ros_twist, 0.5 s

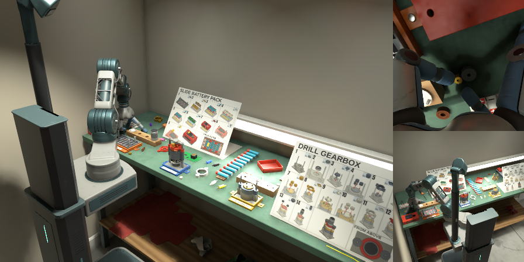R 486 378 3, -1 -1 -100, 89 45 -1, 22, tips 0 -21 128, 124 0 138, 0 21 127, -124 0 138. Base. Camera -602 -1014 791, 72 56 -41, 62 -78 1

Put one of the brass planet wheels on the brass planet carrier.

twist: {linear: {x: 0.001, y: 0.000, z: -0.024}, angular: {x: 0.01, y: 0.00, z: 0.00}}
gripper: {position: 0.022}
thumb: {thumb_x: 0.000, thumb_y: 0.000, thumb_z: 0.000}
index: {index_x: 0.000, index_y: 0.000, index_z: 0.000}
middle: {middle_x: 0.000, middle_y: 0.000, middle_z: 0.000}
ring: {ring_x: 0.000, ring_y: 0.000, ring_z: 0.000}
cmd_vel: {linear: {x: 0.000, y: 0.000}, angular: {z: 0.000}}
